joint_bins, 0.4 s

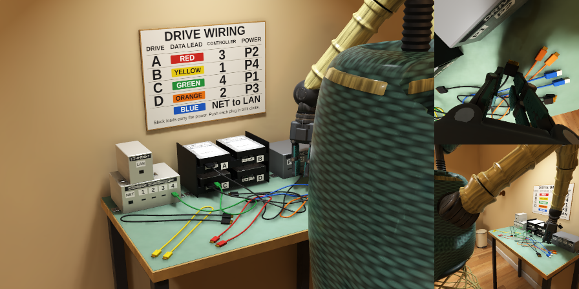R joints 138 30 10 113 -35 -38 75, 651 -289 59, -10 16 -98, -83 -56 -1, 23. Torso joints 596. Base. Camera -493 692 619, 82 -49 -30, -52 -85 -3

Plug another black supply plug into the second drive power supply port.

123 144 139 120 87 101 36 34 129 128 128 128
